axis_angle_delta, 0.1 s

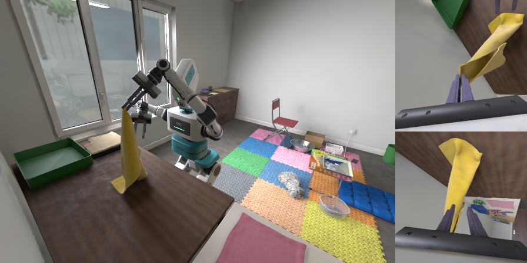R 427 -51 1038, 58 67 -46, -80 58 -15, 37. L 544 77 1261, 75 -15 -64, -56 38 -74, 5. Base. Camera 879 779 1478, -70 -58 -41, -65 76 3

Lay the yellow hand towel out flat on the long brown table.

right position: 0.6 1.9 0.1; rotation: 0.71 0.41 -0.56 9.2
left position: 0.0 0.0 0.1; rotation: -0.66 -0.74 -0.12 0.2; gripper: 0.5
base: 0.0 0.0 0.0
